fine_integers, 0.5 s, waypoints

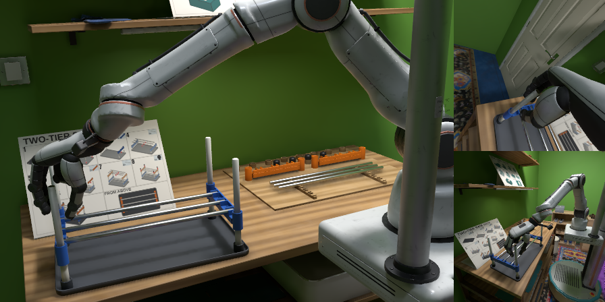R 425 688 202, 15 11 -98, 69 70 18, 32, tips 21 40 176, 34 93 178, 9 93 178, -14 56 93, -30 56 84. Base. Camera -592 727 602, 88 -38 -29, -41 -91 -4
42465,68801,20206,11501,28051,2375,3169,2128,4002,17643,3363,9310,17757,872,9291,17801,-1380,5629,9252,-3014,5595,8431,0,0,0

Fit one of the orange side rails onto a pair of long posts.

45683,65145,23365,11754,27972,2340,3561,2127,3801,17643,3363,9510,17756,872,9491,17801,-1383,5687,9392,-2979,5595,8439,2,4,3
